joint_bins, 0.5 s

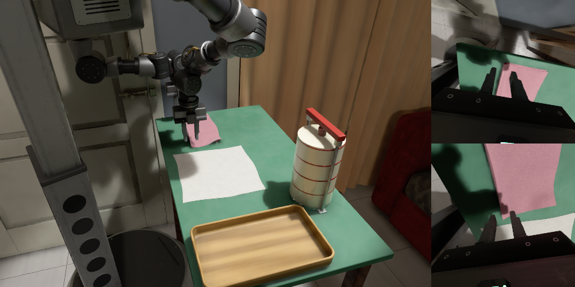R joints 57 1 -118 88 -60 -32 109, 316 -35 42, 0 0 -100, 93 -38 0, 30. L joints 1 1 -20 92 15 -92 73, 400 169 43, 0 1 -100, 93 -38 0, 30. Torso joints 944. Base. Camera -169 -852 625, 49 68 -54, 80 -60 -1

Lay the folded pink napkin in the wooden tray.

120 123 119 104 146 134 111 69 131 121 134 103 126 148 125 70 128 128 128 128
